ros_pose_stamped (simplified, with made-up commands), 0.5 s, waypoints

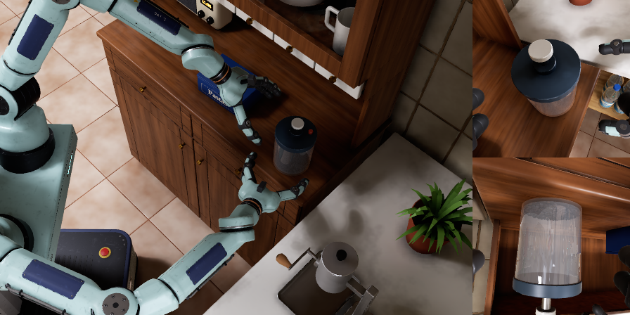R 806 69 100, 42 83 -36, -89 45 0, 142, tips 0 -83 176, 15 82 178, -15 82 178. L 766 190 213, 65 -14 -75, -28 -96 -7, 142, tips 0 83 177, 15 -81 178, -15 -82 178. Camera 673 -792 1479, 1 55 -83, 100 0 1
right_pose: {position: {x: 0.8061, y: 0.0691, z: 0.1003}, orientation: {x: -0.431, y: 0.702, z: 0.297, w: 0.483}}
right_gripper: {position: 0.1423}
right_thumb: {thumb_x: 0.0000, thumb_y: -0.0832, thumb_z: 0.1764}
right_index: {index_x: 0.0152, index_y: 0.0815, index_z: 0.1778}
right_middle: {middle_x: -0.0152, middle_y: 0.0817, middle_z: 0.1782}
left_pose: {position: {x: 0.7664, y: 0.1902, z: 0.2131}, orientation: {x: 0.924, y: -0.147, z: 0.354, w: 0.017}}
left_gripper: {position: 0.1423}
left_thumb: {thumb_x: 0.0000, thumb_y: 0.0833, thumb_z: 0.1765}
left_index: {index_x: 0.0152, index_y: -0.0814, index_z: 0.1782}
left_middle: {middle_x: -0.0152, middle_y: -0.0817, middle_z: 0.1779}

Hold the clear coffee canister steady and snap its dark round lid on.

finished: true
